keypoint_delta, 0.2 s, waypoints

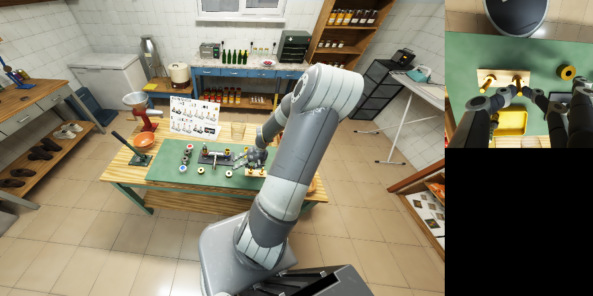R 182 762 511, -7 100 1, -99 -8 9, 6, tips 0 -15 175, 30 110 169, 0 14 177, -30 111 168. Base. Head -19 49. Camera 896, 0 76 66, 100 0 0

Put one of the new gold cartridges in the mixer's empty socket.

R449434542493499501505500500t500512495i500493504m500481492r500487507 B500500500 E505503
